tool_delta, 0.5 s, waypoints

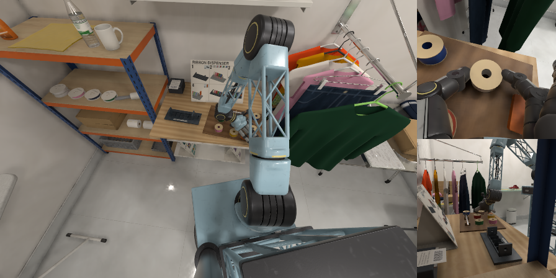R 302 811 612, 81 59 -2, 3 -8 -100, 51, tips 0 -39 175, 30 115 164, 0 35 177, -30 115 164. Base. Camera 846, 0 84 54, 100 0 0

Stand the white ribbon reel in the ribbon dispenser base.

R509487420501481502485t500521495i500485510m500470491r500485510 B500500500
